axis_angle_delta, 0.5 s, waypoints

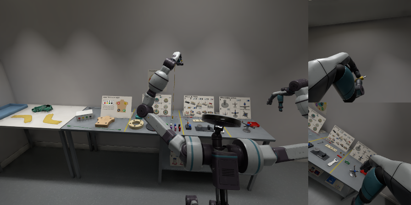R 472 -566 462, 0 0 -100, 100 0 0, 119, tips 21 -13 152, 30 130 154, 6 130 155. L 708 240 799, 78 -44 -45, -50 0 -86, 0, tips 25 -44 133, 27 -69 136, 9 -56 79. Base. Camera -736 410 949, 93 5 -38, 6 -100 1

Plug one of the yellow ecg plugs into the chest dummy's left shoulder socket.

right position: 0.0 0.1 0.0; rotation: -1.00 0.03 -0.06 0.1
left position: 0.0 0.1 0.0; thumb: 0.1 -0.7 -0.3; index: 0.1 0.7 -0.4; middle: 0.0 0.0 0.0
base: 0.4 3.0 0.3
